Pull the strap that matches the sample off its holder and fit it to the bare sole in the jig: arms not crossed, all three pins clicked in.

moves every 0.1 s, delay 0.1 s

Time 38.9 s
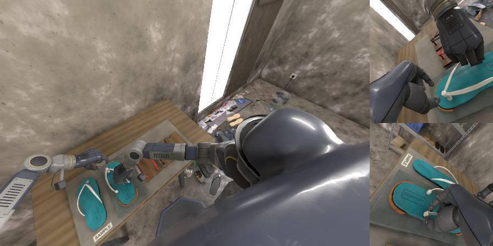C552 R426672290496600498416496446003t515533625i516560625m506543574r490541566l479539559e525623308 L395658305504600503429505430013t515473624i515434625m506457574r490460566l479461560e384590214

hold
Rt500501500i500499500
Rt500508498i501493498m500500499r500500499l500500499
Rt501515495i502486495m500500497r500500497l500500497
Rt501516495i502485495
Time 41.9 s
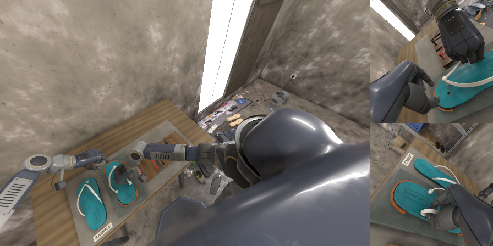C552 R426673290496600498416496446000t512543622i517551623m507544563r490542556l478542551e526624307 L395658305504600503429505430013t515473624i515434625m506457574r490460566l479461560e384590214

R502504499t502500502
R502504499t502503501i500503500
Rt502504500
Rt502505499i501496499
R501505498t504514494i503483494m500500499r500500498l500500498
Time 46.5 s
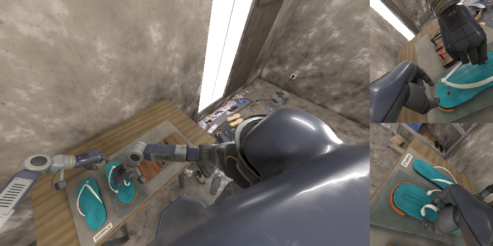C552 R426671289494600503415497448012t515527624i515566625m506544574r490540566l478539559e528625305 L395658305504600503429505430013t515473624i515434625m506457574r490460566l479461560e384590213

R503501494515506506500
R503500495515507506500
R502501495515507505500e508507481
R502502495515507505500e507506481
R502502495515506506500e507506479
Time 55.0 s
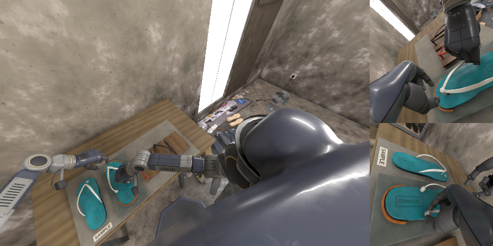C552 R426673290494600499402494484000t515537623i518558624m507545563r490543556l478541551e531629296 L394658305503600503429505430013t515473624i515434625m506457574r490460566l479461560e384590214

hold
hold
R503507499
R503508499
R503509498
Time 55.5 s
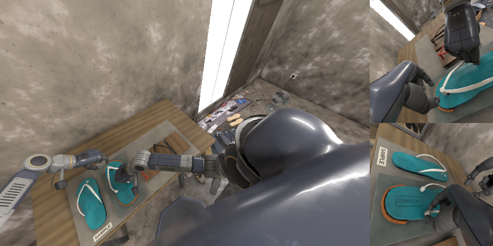C552 R426673290494600499402494484000t515537623i518558624m507545563r490543556l478541551e532629296 L394658305503600503429505430013t515473624i515434625m506457574r490460566l479461560e384590214

R503510498t507524489
R503511499
hold
hold
hold
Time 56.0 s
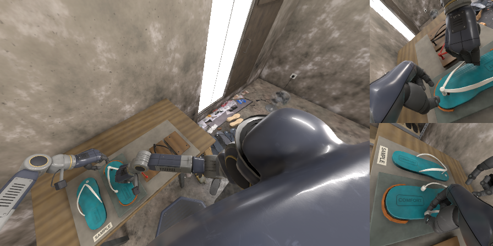C552 R426674290494600499402494484000t516537623i518558624m507545563r490543556l478541551e532629295 L394657305503600503429505430013t515473624i515434625m506457574r490460566l479461560e384590214

hold
hold
R503505498
R503503498t505519493i502481492
R503501498t501506498i500493498
R503499498t500499500i500501500
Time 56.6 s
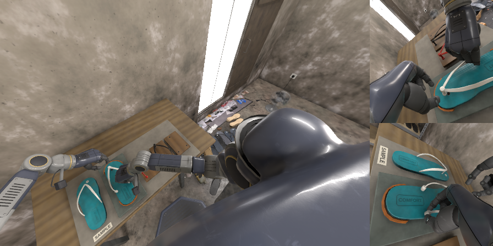C552 R426674290495600499402495484000t516537623i517558624m507545563r490543556l478541551e532629295 L394658305504600503429505430013t515473624i515434625m506457574r490460566l479461560e384590214

Rt500498500i500502500
R502499499t501497500i501502500
R501493499t501496500i501502500
R501486500
R501477502t500497500i500501500m500500501r500500501l500500501
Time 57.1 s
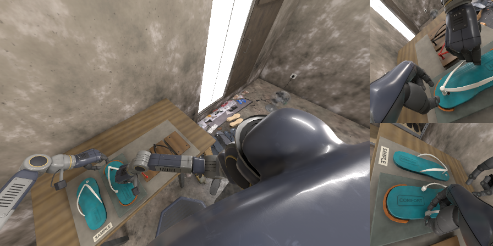C552 R427673289495600499401495483005t516533623i518562625m507545563r490543556l478541551e532629295 L395657305503600503429505430013t515473624i515434625m506457574r490460566l479461560e384590214

R500472507500499500500t499497501i498502500m500499505r500499502l500500503
R496477518500495500500t499497501i498502500m500498507r500498506l500499503
R492487530500491500500t499497501i498502501m500499507r500499504l501498505
R490495541500489500500i499502500m500500505l501499503
R489498546500488500500i499501500m500500502r500500502l500500503
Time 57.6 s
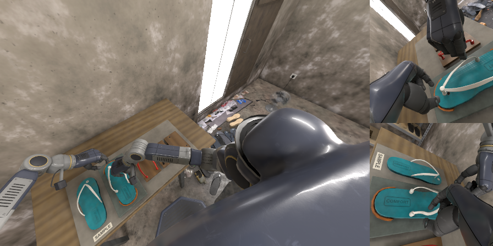C552 R424661299496600499403496474010t515528624i516565625m507543571r490541561l478540556e526624308 L395657305503600503429505430013t515473624i515434625m506457574r490460566l479461560e384590214

R489499548500488500500t500499500m500500502l500500502
R489500548500488500500m500500502r500500502
R489500546500488500500r500500502l501500501
R489499543500489500500l501500501
R491499533500491501500
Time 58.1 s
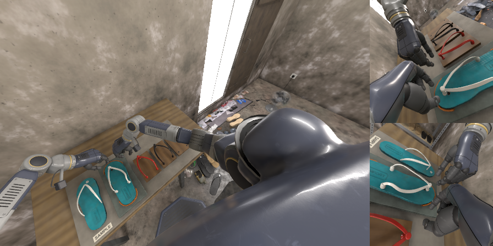C552 R418662323497600498411496455012t515527624i515566625m507543574r490541564l478540558e516613319 L395657305503600503429505430013t515473624i515434625m506457574r490460566l479461560e384590213

R495499521500494501500r500499501
R499499510
Rr500499501
hold
hold
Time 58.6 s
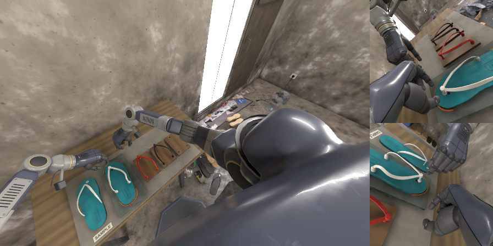C552 R414661333496600497416495447012t515527624i515566625m507543574r490540566l479540559e508606323 L395658304503600503429505430013t515473624i515434625m506457574r490460566l479461560e385590213

L505504499502500504500
L509508498505500507500
R502500499 L512511498507500508500
L512514499507500508500
L507514500504500505500
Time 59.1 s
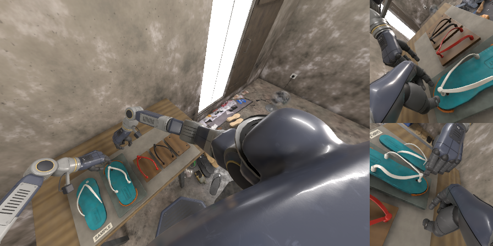C552 R414661333496600498415496447012t515527624i515566625m507543574r490540566l479540559e508606323 L397661304495599510428503430013t515473624i515434625m506457574r490460566l479461560e386592209

L503512500
L500507500
L501502500
hold
Lt500497500i500504500
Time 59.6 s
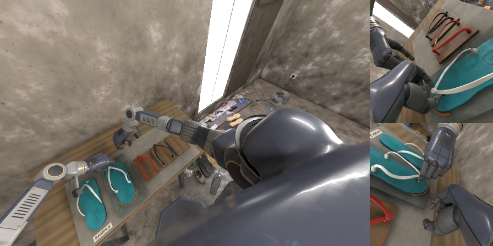C552 R414662333496600498415496447012t515527624i515566625m507543574r490540566l479540559e508606323 L399666305491599513428502430013t515473624i515434625m506457574r490460566l479461560e388595208

hold
Lt500497500i500504500
Lt500501500i500501500
Lt500493499i501508498m500500499r500500499l500500499
Lt500499500i500501500m500499500r500500501l500499500
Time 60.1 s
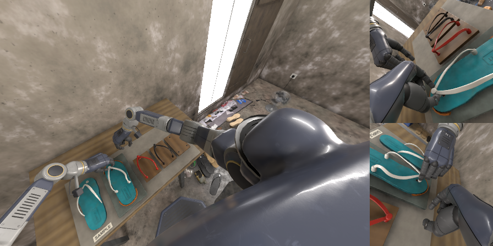C552 R414661333496600498415496447012t515527624i515566625m507543574r490540566l479540559e508606323 L398666305491599513428502430006t515469624i516440625m506457574r490460566l479461560e387595208

Lt500493499i501507498m500500499r500499500l500500499
Lt502483494i503518493m500500497r500499498l500500498
Lt503475490i505525489r500500497l501500497
Lt502479492i504521491m500500497r500500497
Lt502478491i504522490m500500497r500500497l501499498
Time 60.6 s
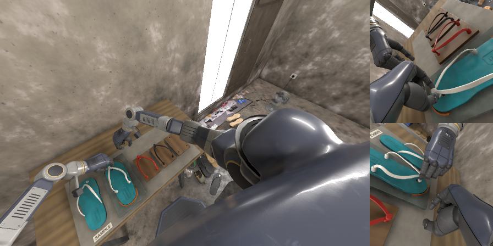C552 R414661333496600498415496447012t515527624i515566625m507543574r490540566l479540559e508606323 L398666305491599513428502430001t515466623i516443624m506456571r490460563l479461557e387595208

Lt503474489i505526488m500500497r500500497l500500498
Lm500500497r500500497l500500498
Lt503476490i504525488m500500497r500500497l500500498
Lt503474489i505526487m500500497l500499498
Lt503472488i505528486m500500497r500499497l500499498
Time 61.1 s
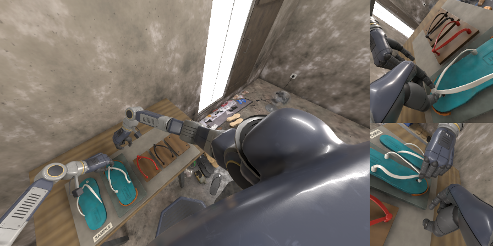C552 R414661333496600498415496447012t515527624i515566625m507543574r490540566l479540559e508606323 L398666305491599513428502430001t515466623i516443625m507456566r490460559l479460554e387595208

Ll500499498
Lt503471488m500499498
Li505528486r499499499l500499499
hold
hold
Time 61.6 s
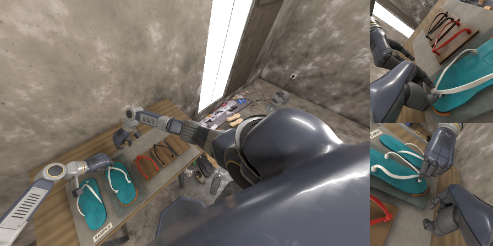C552 R414661333496600498415496447012t515527624i515566625m507543574r490540566l479540559e508606323 L398666305491599513428502430001t515465624i516443625m507455563r490458556l478458551e387595208

L501498500
L500496500498500498500
L499496501495500495500e496494513
Re499496503 L498497501491500492500e496493520
L498498501489500489500
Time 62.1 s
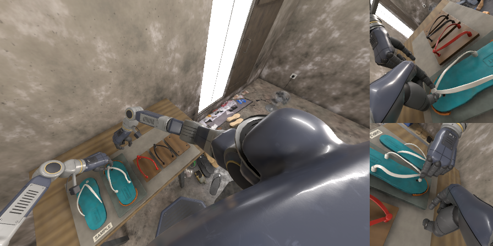C552 R414661333496600498416496447012t515527624i515566625m507543574r490540566l479540559e508606323 L398665305496600507428502430002t515465624i516443625m507455563r490458556l478458551e386594211

L498499501489500488500
L498500501491500491500
L499499500493500494500
L501498499496500497500
L501499499
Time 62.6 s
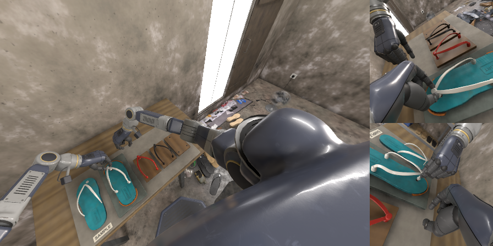C552 R414662333496600498415496447012t515527624i515566625m507543574r490540566l479540559e508606324 L397665304514599490429503430002t515465624i516443625m507455563r490458556l478458551e387592222

hold
hold
L501501500t504469486i506531484r500499499
L501503500500500501500t504468485
L501504500i506532483
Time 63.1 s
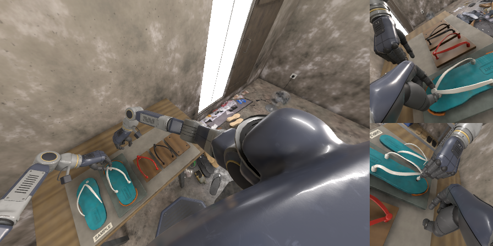C552 R414662333496600498415496447012t515527624i515566625m507543574r490540566l479540559e508606324 L397665305513599490429503430001t515465624i516443625m507455563r490458556l478458551e387592222

L501504499
hold
L501503499
L500504499
L500506499
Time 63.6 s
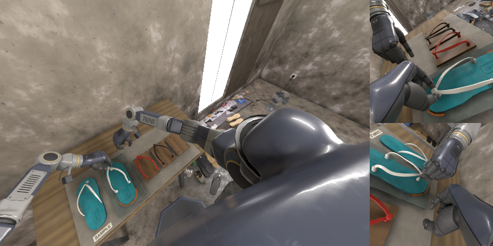C552 R414662333496600498415496447012t515527624i515566625m507543574r490540566l479540559e508606324 L397666305513599491429503430001t515466624i517443625m507455563r490457556l478458551e387593223

L501508498
L501508498
L500509498e501501503
L500508498e501501503
L500509498e502502504
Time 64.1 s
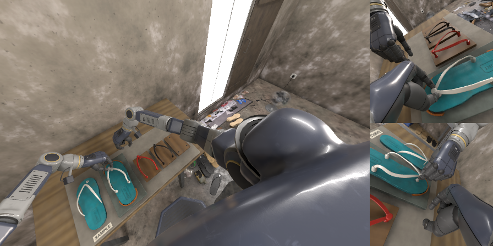C552 R414661333496600498415496447012t515527624i515566625m507543574r490540566l479540559e508606324 L397668305513599491429503430001t516466624i517443625m507455563r490457556l478458551e387593224

L500510498
hold
L500510498
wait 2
L500508497500500501500
L500505497
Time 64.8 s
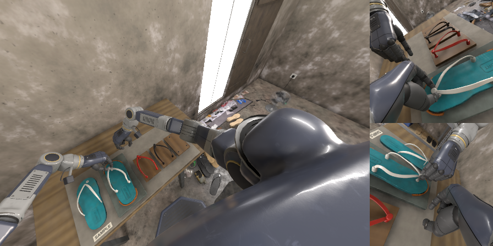C552 R414661334496600498415496447012t515527624i515566625m507543574r490540566l479540559e507606324 L396668305513599491429503430001t516465624i517443625m507455563r490457556l478458551e387593225

L501502498t502476490i504523489m500500502r500501502l500501501
L501500498t500493498i500505497m500500504r500502506l501501503
L500500498t500506500i499492500m500502508r500503506l501503506
R502498499 L501499498t500507500i499491500m500501508r500501507l501502507
R507494499 L501495499t499508501i499491501
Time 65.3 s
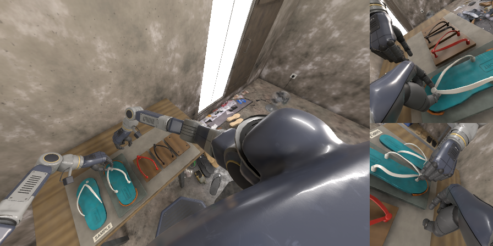C552 R414661333496600498416496447012t515527624i515566625m507543574r490540566l479540559e508606324 L397668304513599491429503430005t515468624i516439625m507457569r490460562l479461556e387593223

R513490498 L501488499t500504501i500496501r500499503
R521482498 L501477495501499501500i500499500m499500502
R528476498 L501469489502498501500t500499500i500501500r500500501e491486480
R531473497 L499464479503496503500e490483466
R531473497 L498463471504494504500e493485455
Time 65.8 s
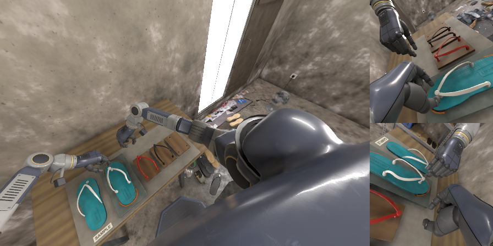C552 R426651332496600498415495447012t515527624i515566625m507543574r490540566l479540559e520610325 L396655299510599494431503427013t515473624i515433626m506457574r490460566l479461559e383588212

R531473497 L497465466505494505500e498486450
R529474497 L497467467506494505500e502486452
R523480498 L499474474504495503500
R515487499 L500483483502497502500
R508494500 L500492493501499501500
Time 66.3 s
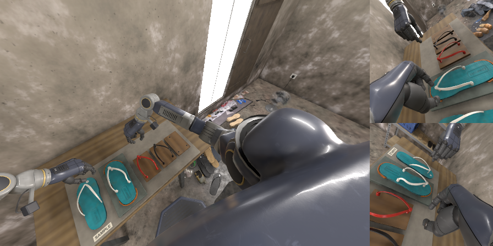C552 R438639332496600498415495447012t515527624i515566625m507543574r490540566l479540559e530612326 L394640285502600503439504421013t515473624i515433626m506457574r490460566l479461559e384581190

L500498498
L501500500500500500500
hold
hold
hold
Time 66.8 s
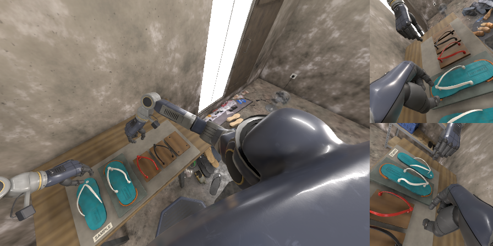C552 R439639332496600498415496447012t515527624i515566625m507543574r490540566l479540559e531612325 L395639285502600504439504421013t515473624i515433626m506457574r490460566l479461559e385581188

hold
hold
hold
hold
hold
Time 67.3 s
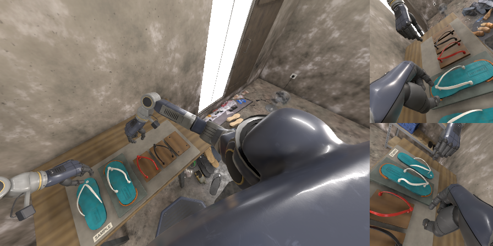C552 R439639332496600498415496447012t515527624i515566625m507543574r490540566l479540559e530612325 L394639285502600503439504421013t515473624i515433626m506457574r490460566l479461559e385581188

hold
hold
hold
hold
hold
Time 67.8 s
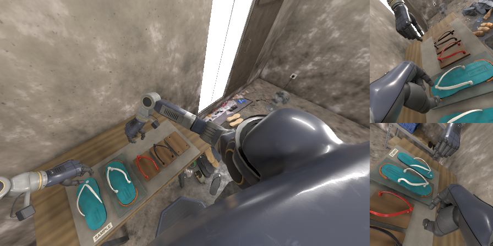C552 R439639332496600498415496447012t515527624i515566625m507543574r490540566l479540559e530612325 L394639285502600503439504421013t515473624i515433626m506457574r490460566l479461559e385581188

done
